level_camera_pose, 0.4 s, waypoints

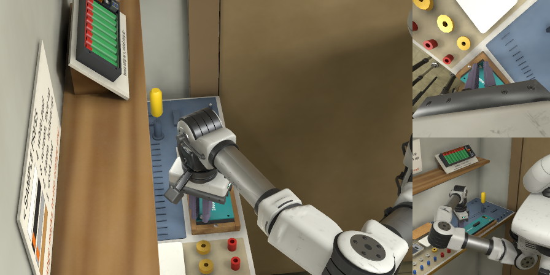R -11 978 831, 0 100 0, -93 0 36, 12. Camera 1021, 0 68 73, 100 0 0
R497745458500600500407500536012

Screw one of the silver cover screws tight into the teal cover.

R497745458500600500402500481001
